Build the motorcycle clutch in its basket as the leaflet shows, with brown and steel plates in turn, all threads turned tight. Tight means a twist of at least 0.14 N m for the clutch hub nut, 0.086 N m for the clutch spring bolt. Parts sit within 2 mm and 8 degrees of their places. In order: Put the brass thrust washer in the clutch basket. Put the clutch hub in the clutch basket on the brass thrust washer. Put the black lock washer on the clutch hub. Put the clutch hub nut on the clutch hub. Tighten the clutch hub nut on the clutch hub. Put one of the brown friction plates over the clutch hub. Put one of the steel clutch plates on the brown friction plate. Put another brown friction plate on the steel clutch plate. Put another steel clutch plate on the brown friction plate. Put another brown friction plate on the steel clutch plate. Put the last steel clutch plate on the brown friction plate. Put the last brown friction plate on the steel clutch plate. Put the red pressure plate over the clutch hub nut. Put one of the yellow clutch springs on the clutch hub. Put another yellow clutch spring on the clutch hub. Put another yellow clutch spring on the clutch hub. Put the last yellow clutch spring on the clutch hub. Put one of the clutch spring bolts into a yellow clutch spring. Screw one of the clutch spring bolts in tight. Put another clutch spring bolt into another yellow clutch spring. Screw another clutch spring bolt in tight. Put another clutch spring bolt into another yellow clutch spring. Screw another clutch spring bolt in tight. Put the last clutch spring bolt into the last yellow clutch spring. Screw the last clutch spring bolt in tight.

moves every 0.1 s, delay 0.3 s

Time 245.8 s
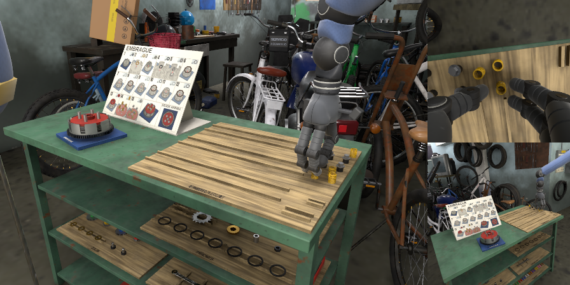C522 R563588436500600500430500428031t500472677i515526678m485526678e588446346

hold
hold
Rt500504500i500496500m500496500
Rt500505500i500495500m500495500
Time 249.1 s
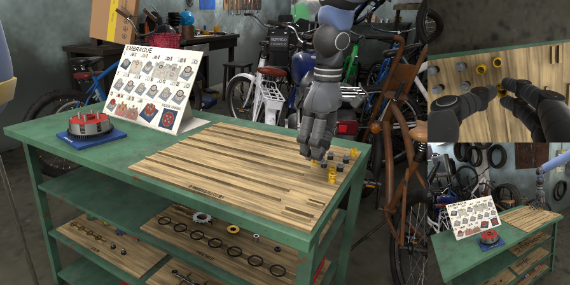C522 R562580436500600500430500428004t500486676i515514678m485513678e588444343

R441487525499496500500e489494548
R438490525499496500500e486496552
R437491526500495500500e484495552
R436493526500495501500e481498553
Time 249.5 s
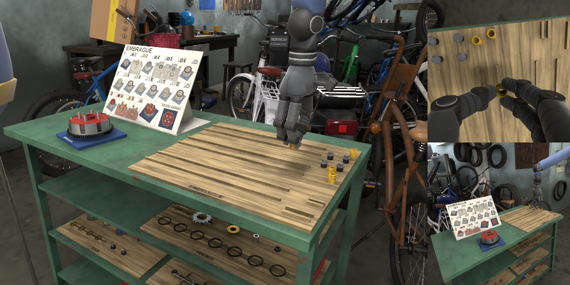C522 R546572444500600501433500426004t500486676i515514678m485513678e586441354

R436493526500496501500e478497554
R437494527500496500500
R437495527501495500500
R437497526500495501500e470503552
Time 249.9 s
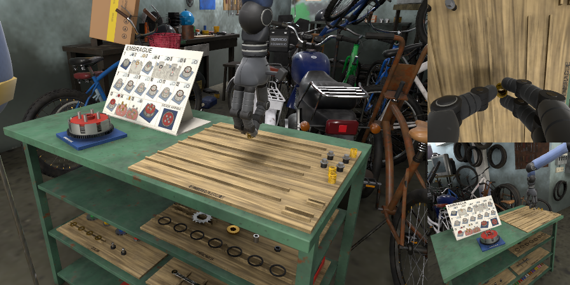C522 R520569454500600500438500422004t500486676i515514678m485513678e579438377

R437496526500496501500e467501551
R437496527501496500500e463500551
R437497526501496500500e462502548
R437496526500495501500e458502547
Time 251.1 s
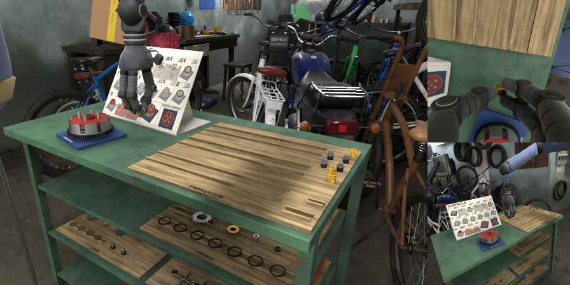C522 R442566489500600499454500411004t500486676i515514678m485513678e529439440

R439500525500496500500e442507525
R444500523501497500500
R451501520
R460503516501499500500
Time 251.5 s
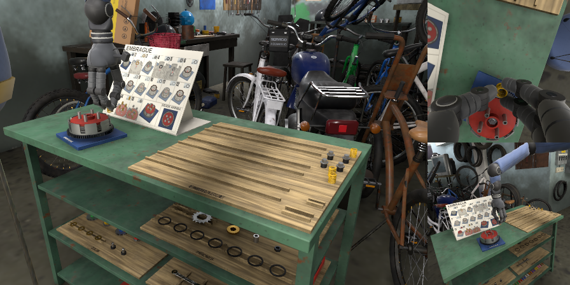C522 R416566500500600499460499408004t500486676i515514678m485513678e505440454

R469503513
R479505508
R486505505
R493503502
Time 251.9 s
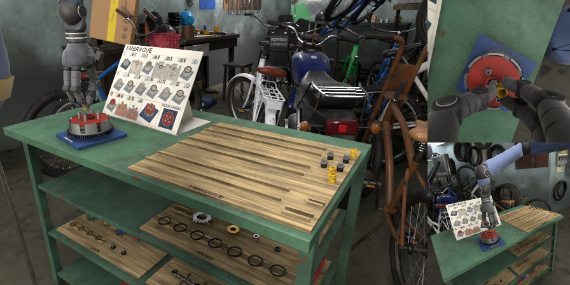C522 R396567509500600499463499407004t500486676i515514678m485513678e484442461

hold
R500499499501500500500
hold
R499499499
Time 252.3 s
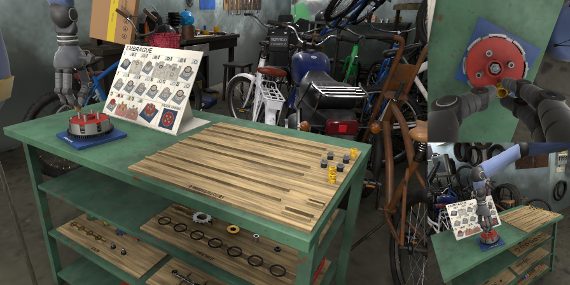C522 R389569512500600499463499407004t500486676i515514678m485513678e477445463

R499500500
R499501500
R499501500
R499501499
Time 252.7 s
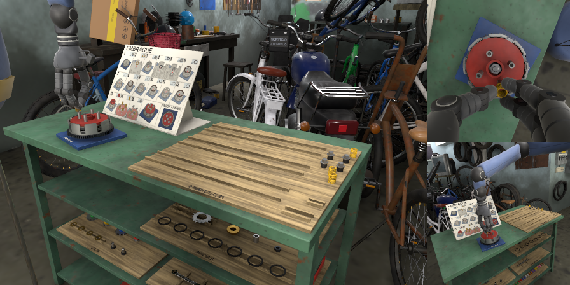C522 R389569512500600500463500407004t500486676i515514678m485513678e477445463

R499501499
R499501499
R499501499
R499502499
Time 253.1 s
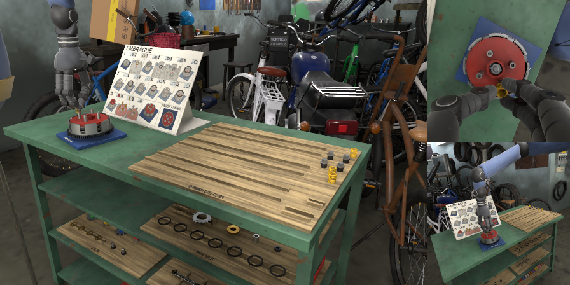C522 R389570512500600500463500407004t500486676i515514678m485513678e477445463

hold
hold
hold
R499504500
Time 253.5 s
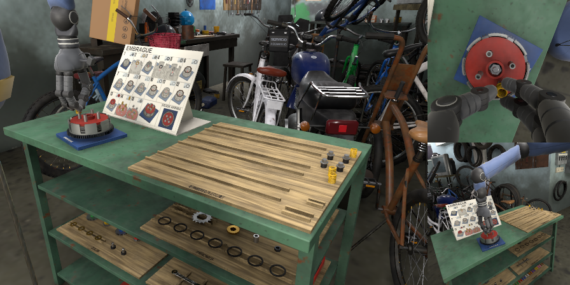C522 R389571512500600500463500407004t500486676i515514678m485513678e477446463

R498509500
R498511499
R499509499
R499505499
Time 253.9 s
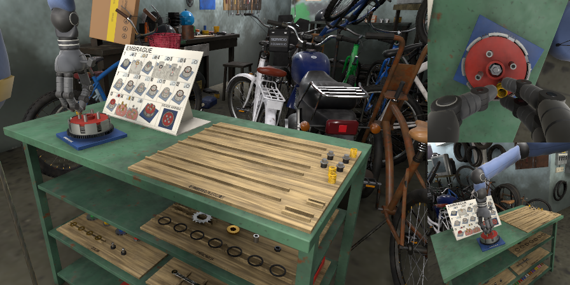C522 R389573512500600500463500407004t500486676i515514678m485513678e477446463

hold
hold
Rt500504498i500495498m500496498
Rt500502499i500498499m500499499
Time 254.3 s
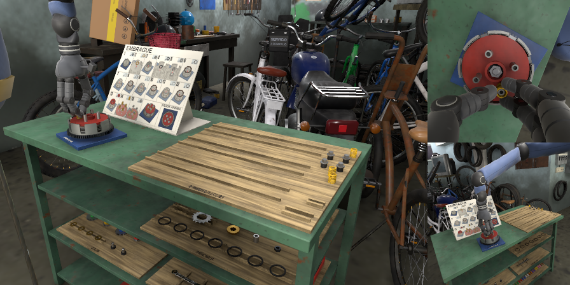C522 R389576512500600500463500407004t500486676i515513678m485513678e476449463

Rt500499500i500501500m500501500
Rt500498500i500503500m500503500
Rt500497500i500504500m500504500
Rt500496500i500505500m500505500
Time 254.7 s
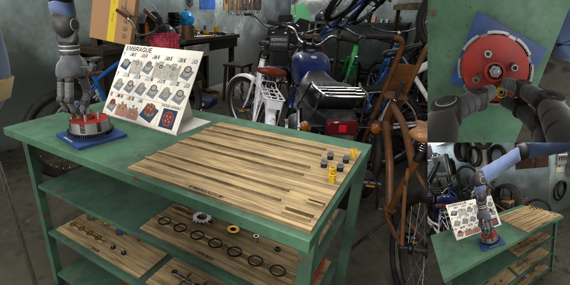C522 R389576512500600500463500407006t500485677i515514678m485513678e476449463

Rt500492500i500510500m500510500
Ri500507500m500507500
Ri500504500
hold
hold
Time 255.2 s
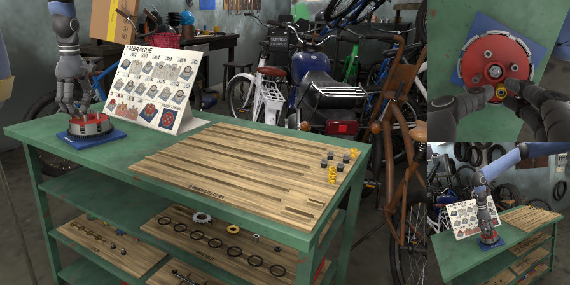C522 R389576512500600500463500407017t500480677i515520678m485519678e476449463

hold
R499498499
R499494499
R499489499
R499484499
R499482499
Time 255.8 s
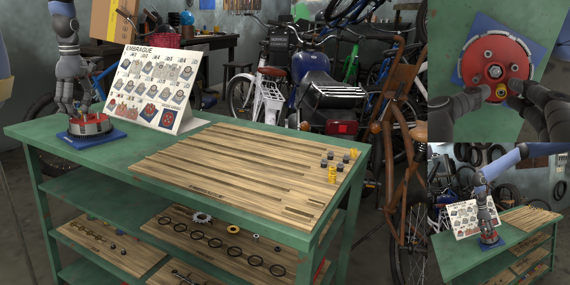C522 R389576512500600500463500407025t500476677i515524678m485523678e476449463

R498483500e499487501
R498486500e497484501
R499491500
hold
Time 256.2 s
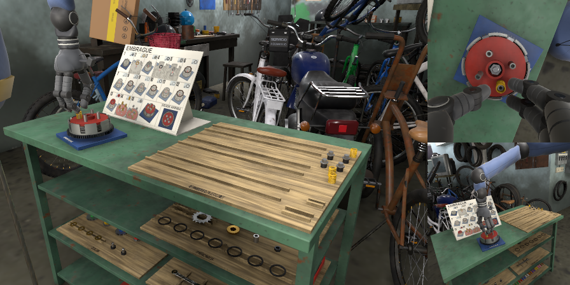C522 R389571512500600500463500407025t500476677i515524678m485523678e477446463

hold
R499499499
R500499498t500497500i500502500m500503500
R509499495
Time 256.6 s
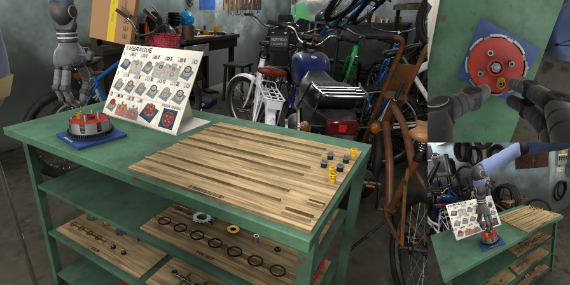C522 R389567512500600500463500407025t500476677i515524678m485523678e477441463

R521500491
R534501485500504500500
R543501481500509500500
R552502478500512500500e552503483
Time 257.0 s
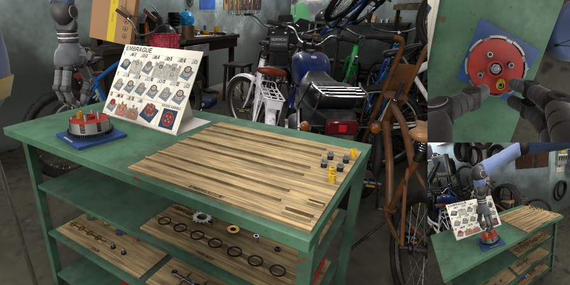C522 R391567512500600500463500407029t500473677i515525678m485525678e479441462

R557502476499513500500e555501480
R559502475499513500500e558502476
R559500476499514500500e557503473
R560505474499514500500e555505470
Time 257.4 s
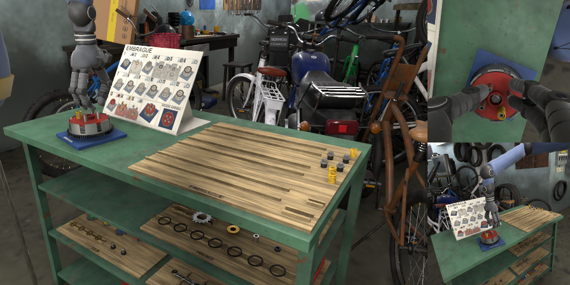C522 R408568505500600501453501412031t500473677i515525678m485526678e497441457

R560501476500514500500
R559501475499514500500
R560503474499514499500
R561502475499513499500e548500461
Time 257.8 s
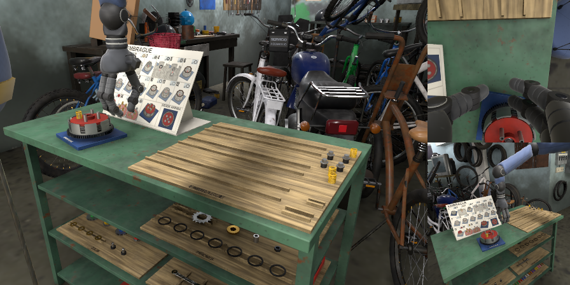C522 R437570493500600501434500424031t500473677i515525678m485526678e527442442

R560502475499513500500e545498459
R559502475500514500500
R559503475500514499500
R560502475500514499500
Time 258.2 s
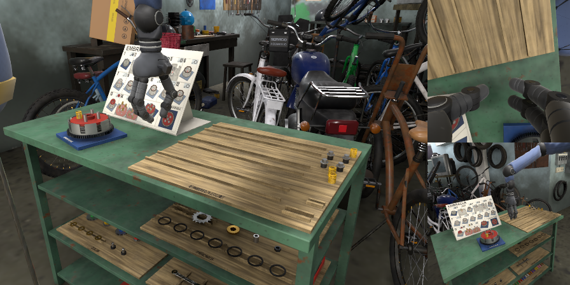C522 R460571484500600500422500437031t500473677i515525678m485526678e543443429

R560501476499514500500e537501451
R560502475499514500500e533500451
R560501475500514500500e531501449
R559501475500514499500
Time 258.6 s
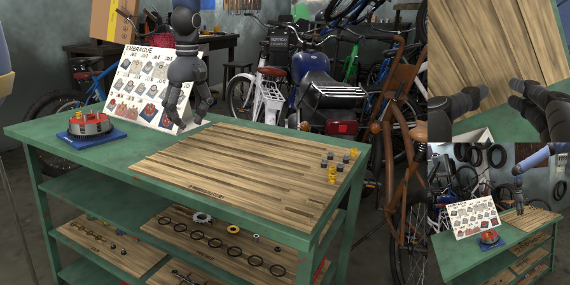C522 R485572474500600500411500454031t500473677i515525678m485526678e561443410

R560502475500514499500
R560505475500513499500
R560503475500513500500
R560503475500514500500e517502453
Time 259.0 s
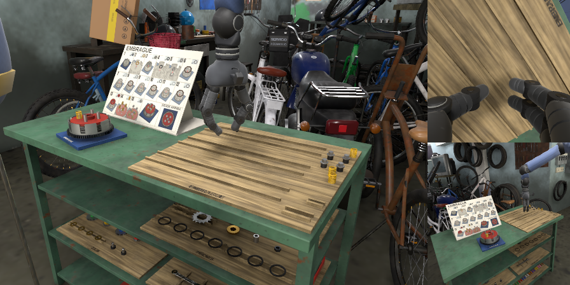C522 R511573464499600500404499473031t500473677i515525678m485526678e574443388

R560504475500514499500e515501454
R558504475500514499500e512502457
R557505476500513499500e508505461
R552504479500509499500e508503468
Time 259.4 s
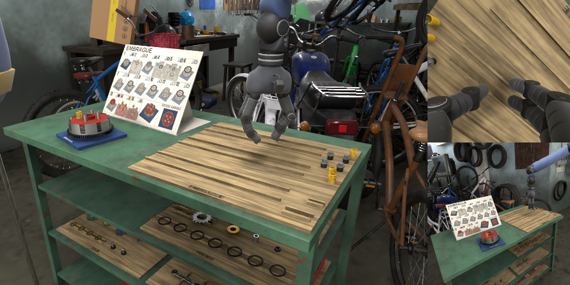C522 R536575453499600500400499493031t500473677i515525678m485526678e583445366

R545506481500505499500e506503475
R536507484
R528507488
R518507492
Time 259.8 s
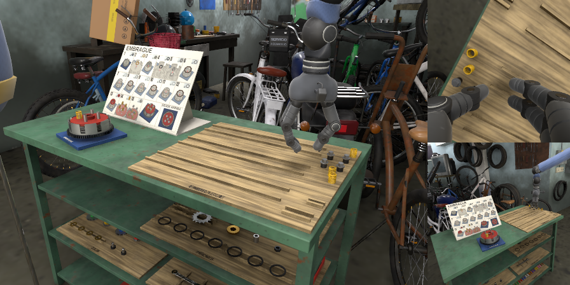C522 R560578444499600500401499510031t500473677i515525678m485526678e587445349

R510506495
R504503497
hold
hold
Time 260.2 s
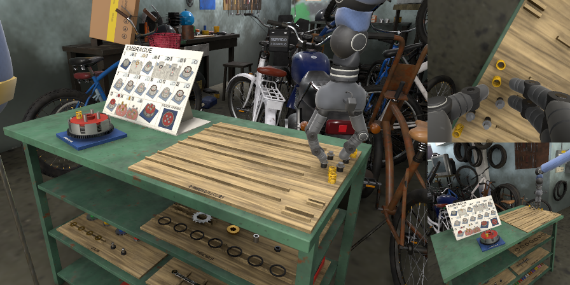C522 R573582439500600500401500512031t500473677i515525678m485526678e588447343

hold
hold
hold
R498498500
hold
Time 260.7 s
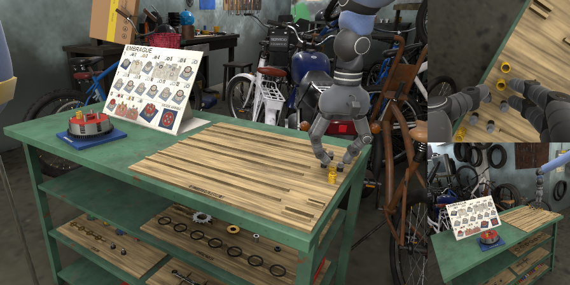C522 R575583438500600500401500512031t500473677i515525678m485526678e588447342

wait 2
R498507499e500509503
R498515499
R499517499
R499510500
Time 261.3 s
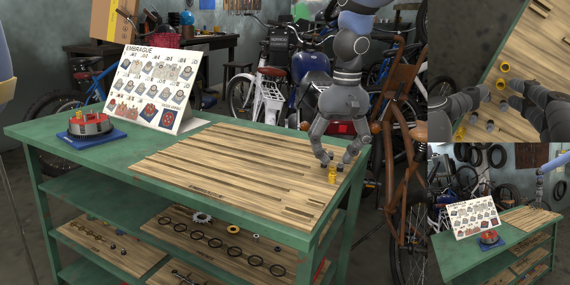C522 R574583438500600500401500512031t500473677i515525678m485526678e588447342

R499506499
hold
hold
hold
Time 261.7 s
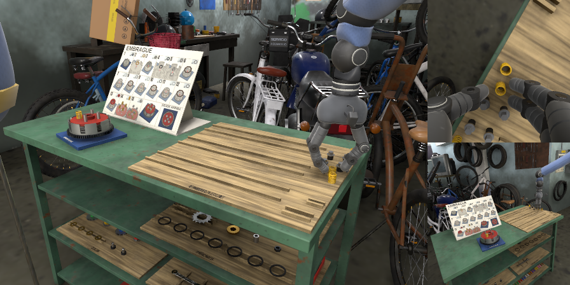C522 R574589438500600500401500512031t500473677i515525678m485526678e588450344

hold
Rt500504500i500496500m500496500
Rt500505500i500495500
Rt500505500m500496500
Rt500505500i500495500m500496500
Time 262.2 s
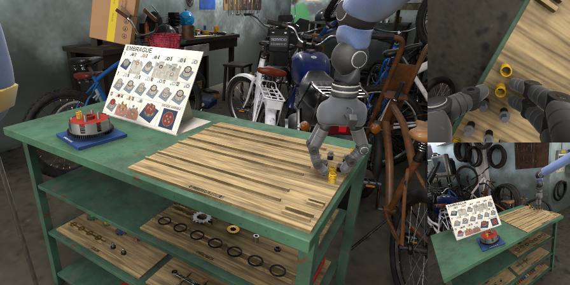C522 R574590438500600500401500512031t500473677i515525678m485526678e588451344

Rt500505500i500495500m500496500
Rt500505500i500495500m500496500
Rt500505500i500495500m500496500
Rt500505500i500495500m500496500
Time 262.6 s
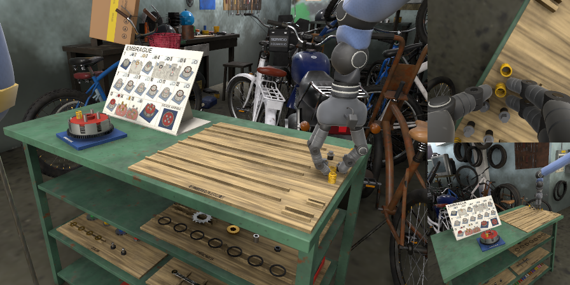C522 R574590438500600500401500512019t500479677i515520678m485521678e588451344

Rt500505500i500495500m500496500
Rt500499500i500501500m500495500
Rt500502499i500499499m500499499
Rt500505498i500497499m500498499
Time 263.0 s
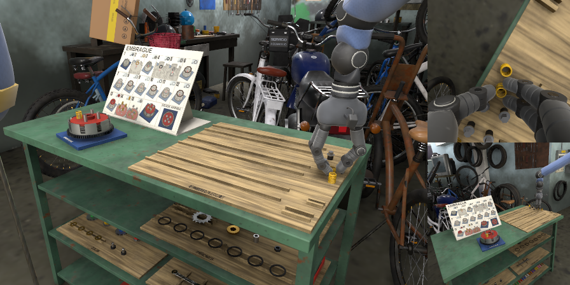C522 R574590438500600500401500512008t500485677i515514678m485517678e588451344

Rt500507498i500495499
Rm500497499
R498497499i500495498m500496499
R498494499
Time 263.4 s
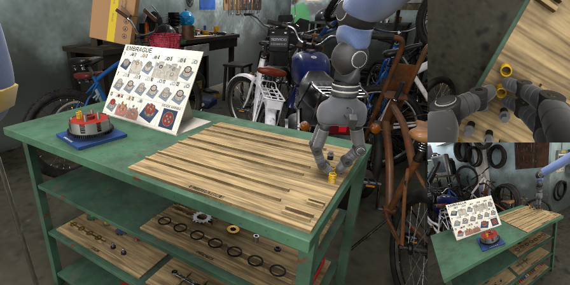C522 R574590438500600500401500512007t500485677i515514678m485516678e588451344

R499490499
R499484499t500505498
R498481499
R498481500
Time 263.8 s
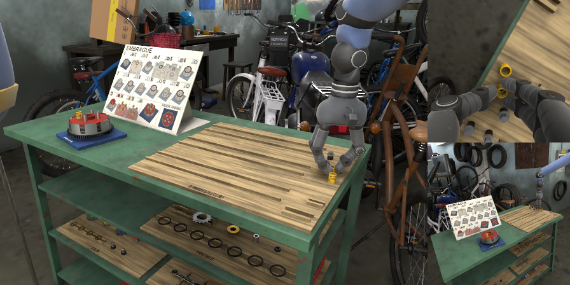C522 R574589438500600500401500512005t500487677i515513678m485515678e588450344

R499485500
R499491500m500496498
R499496499
Rt500506497
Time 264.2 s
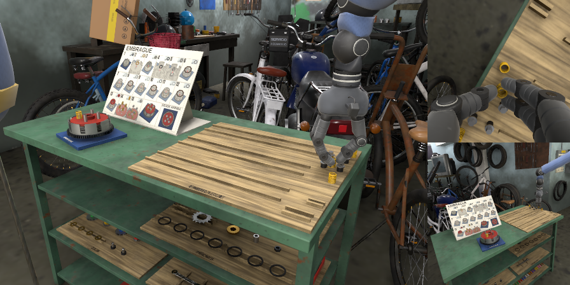C522 R574583438500600501401500512005t500487677i515513678m485515678e588449341

hold
R498497500m500496499
R492490503
R485482506
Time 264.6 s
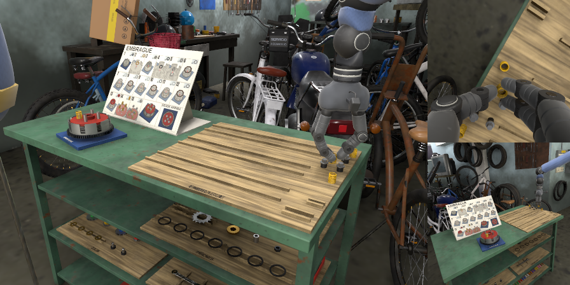C522 R574581438500600500401500512005t500487676i515513678m485515677e588448341

R473479511500501500500
R461481517499502500500i500494498m500495498e497492525
R450485522499502500500e494492536
R444487525500502500500e493494538
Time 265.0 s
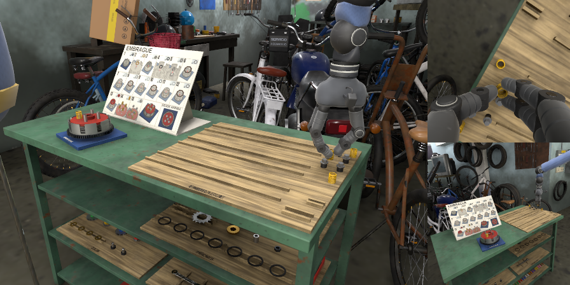C522 R572578439500600500401500512005t500487676i515513678m485515678e588448341

R441490525500503500500t500506498e491498541
R440490526500503501500e488499545
R440492526500503501500e486498547
R440493526500503501500
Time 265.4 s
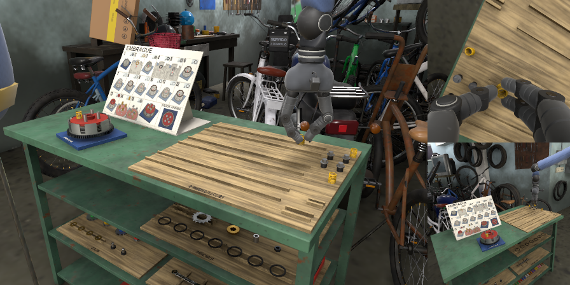C522 R553572448501600500401501515005t500487676i515513678m485515678e586445354

R440494526500503500500
R440496525500502500500e479503549
R440496527500502501500e476500550
R440496527500503501500e474502549
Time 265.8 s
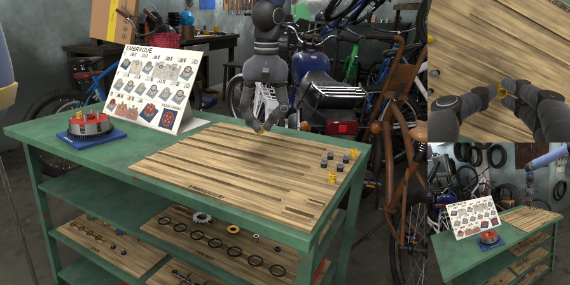C522 R528568459500600500402500519005t500487676i515513678m485515678e580443374

R439495527500503501500e470502550
R440498525500503500500e469505548
R440495526501502500500e467504546
R440497525501502500500e465503545
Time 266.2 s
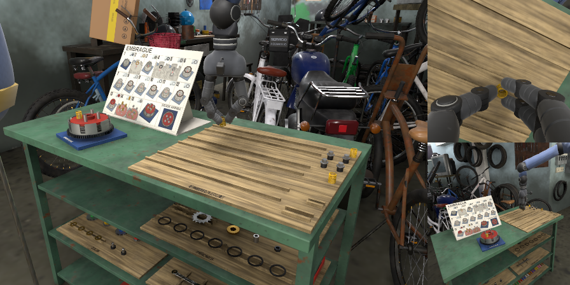C522 R504567471500600500403500523005t500487676i515513678m485515678e570443396

R440497525500503501500e459491546
R440496526500503501500e456486545
R440497526501503500500e453495543
R440496526501503500500e454502539
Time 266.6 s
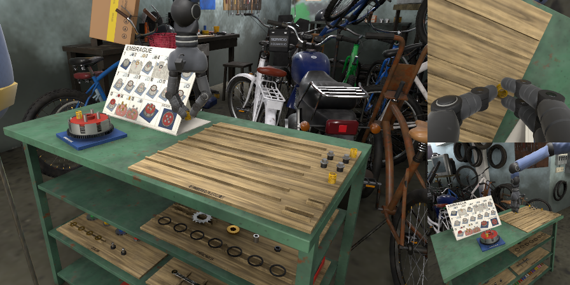C522 R479567482500600500404501527005t500487676i515513678m485515678e555444417

R440498526e454507536
R441497526501502501500e453507533
R440497526501503500500e445492534
R440499526501503500500e442487532
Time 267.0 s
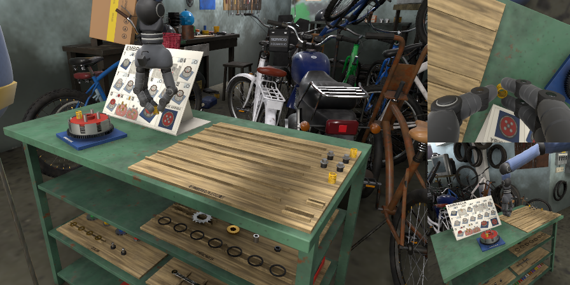C522 R454566493500600499405500531005t500487676i515513678m485515678e535440435

R440499525501503500500e444497528
R443499524e449507523
R449501522500502500500e451509520
R456502520e457508516
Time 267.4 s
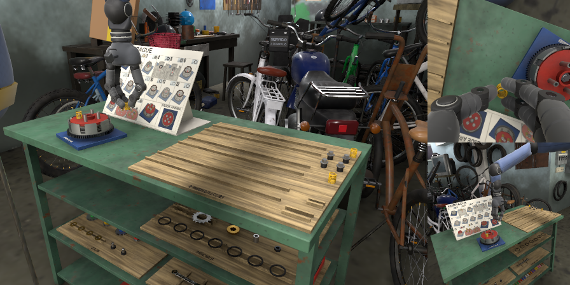C522 R429566504500600499406500535005t500487676i515513678m485515678e512438450

R463501516
R470504511
R479504508
R487505505
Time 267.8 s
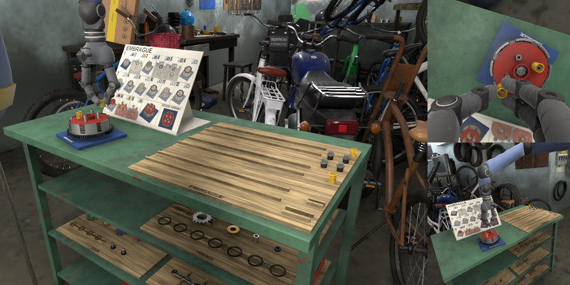C522 R408566514500600499407501538005t500487676i515513678m485515678e491440459

hold
hold
hold
R499499499501500500500
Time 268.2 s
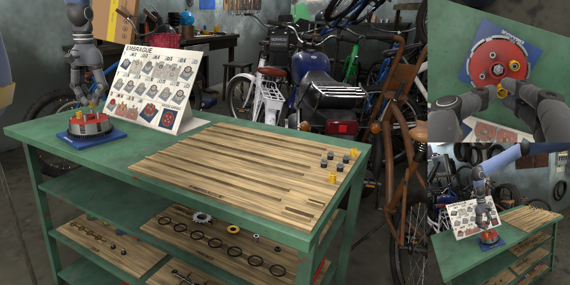C522 R398569518500600499407501537005t500487676i515513678m485515678e481443462

hold
hold
hold
hold
